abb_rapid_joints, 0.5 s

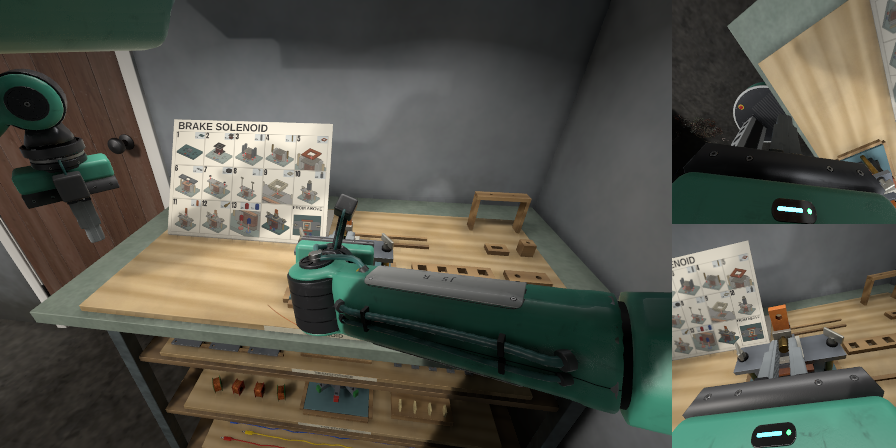R joints -15 36 -50 112 -71 -63 101, 395 -220 149, 95 -16 -26, -17 -99 0, 14. L joints 13 39 -46 123 37 -99 95, 377 194 178, 1 -1 -100, 64 -77 1, 0. Torso joints 946. Base. Camera -66 -195 448, 86 -2 -50, -3 -100 0
T_ROB_R: MoveAbsJ [-15.2,36.4,-50.3,112.0,-71.3,-62.9,100.7], vmax, fine, tool0;
T_ROB_R: g_MoveTo 14.1;
T_ROB_L: MoveAbsJ [13.3,39.2,-46.2,123.0,36.7,-99.4,95.1], vmax, fine, tool0;
T_ROB_L: g_MoveTo 0.0;
Set_torso [946.3];
Set_base [0.0,0.0,0.0];

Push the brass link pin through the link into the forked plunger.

T_ROB_R: MoveAbsJ [-14.5,36.3,-49.9,111.7,-70.7,-62.4,100.4], vmax, fine, tool0;
T_ROB_R: g_MoveTo 0.0;
Set_base [0.0,-0.1,0.0];
